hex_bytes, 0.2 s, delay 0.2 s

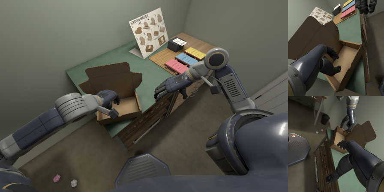R 128 426 286, -1 100 0, -100 -1 -8, 96, tips 15 -21 118, 21 115 119, 4 115 120, -13 115 116, -28 113 96. L -147 462 266, 2 100 7, -30 8 -95, 27, tips 15 -27 124, 23 -68 125, 6 -70 124, -10 -40 66, -22 -39 59. Base. Head -14 54. Camera 1418, 0 81 58, 100 0 0

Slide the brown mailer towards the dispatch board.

8008008008008008000008008008008008008008008008008008008008008008008118468378037E963BAC8800800800800800800800800800800800800800800800800800800800800
